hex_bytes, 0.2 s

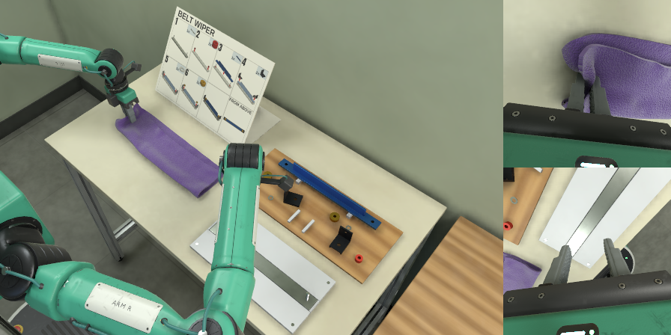R -23 965 614, 1 100 0, 6 0 -100, 46. L -413 1120 1096, 12 99 -12, 71 -17 -68, 8. Base. Camera 1131, -1 79 62, 100 1 0

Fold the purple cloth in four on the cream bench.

80080080080080080094C7FC82D7BA8297FE802F30800800800
